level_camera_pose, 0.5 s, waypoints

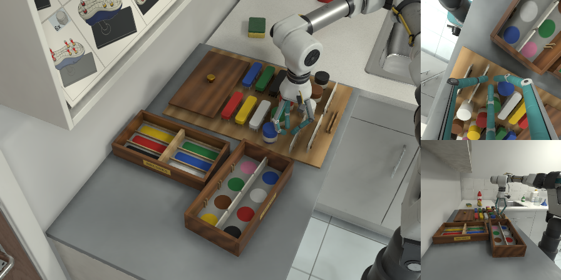R 224 1003 945, 0 100 2, -89 -1 45, 15, tips 0 -14 199, 12 7 199, -12 7 199. Base. Camera 1087, 0 74 67, 100 0 0
R556751486500600502411499545015t500500500i500500500m500500500 B500500500

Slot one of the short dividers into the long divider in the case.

R568754502500600500410500543015i500501500
